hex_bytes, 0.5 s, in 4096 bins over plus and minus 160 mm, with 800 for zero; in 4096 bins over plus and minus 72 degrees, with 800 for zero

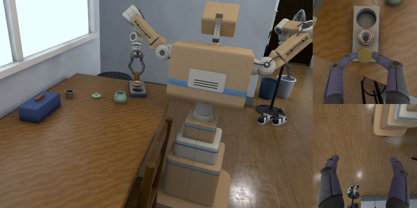R 798 506 1627, -3 100 -9, -95 0 32, 126, tips 0 -74 146, 0 74 147. L -90 596 1737, 8 90 -43, -98 -1 -20, 32, tips 0 24 146, 0 -25 146. Base. Camera 698, 3 43 90, 100 -7 0

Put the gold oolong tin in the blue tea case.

8008008008008008000008008008008008008007DA80F8748117FC808DC3800800800800800800800800800
